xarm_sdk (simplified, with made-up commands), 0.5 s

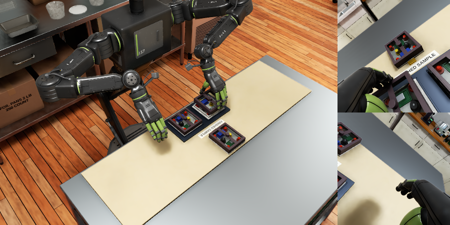R 433 -249 125, 0 0 -100, 100 1 0, 96, tips 15 -20 119, 21 113 119, 4 114 121, -13 114 118, -28 109 99. L 436 76 81, -6 -6 -100, -100 1 6, 96, tips 15 12 123, 21 -106 124, 4 -106 125, -13 -106 121, -28 -100 105. Base. Camera 1146 -780 1122, -53 45 -72, 65 76 0
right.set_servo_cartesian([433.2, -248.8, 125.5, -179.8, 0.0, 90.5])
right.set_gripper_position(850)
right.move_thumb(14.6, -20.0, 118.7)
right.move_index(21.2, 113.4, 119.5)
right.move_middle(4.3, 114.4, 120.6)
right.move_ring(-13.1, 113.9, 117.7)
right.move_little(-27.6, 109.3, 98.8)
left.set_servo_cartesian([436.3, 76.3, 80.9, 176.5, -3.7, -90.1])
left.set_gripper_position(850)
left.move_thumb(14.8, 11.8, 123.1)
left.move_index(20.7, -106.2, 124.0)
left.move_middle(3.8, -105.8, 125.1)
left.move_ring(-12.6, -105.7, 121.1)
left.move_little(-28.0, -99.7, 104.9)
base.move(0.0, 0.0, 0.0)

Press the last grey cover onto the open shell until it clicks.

right.set_servo_cartesian([433.1, -248.4, 125.5, -179.8, 0.1, 90.6])
right.move_thumb(14.8, -20.1, 118.5)
right.move_index(21.2, 113.2, 119.6)
right.move_middle(4.4, 114.3, 120.7)
right.move_ring(-13.0, 113.3, 118.1)
right.move_little(-28.1, 111.9, 96.7)
left.set_servo_cartesian([436.2, 77.0, 78.5, 176.5, -3.6, -90.0])
left.set_gripper_position(780)
left.move_thumb(14.3, -9.3, 127.1)
left.move_index(20.2, -95.8, 127.0)
left.move_middle(3.9, -98.4, 126.0)
left.move_ring(-11.7, -101.6, 122.1)
left.move_little(-28.0, -99.8, 105.1)
base.move(0.1, 0.0, 0.0)
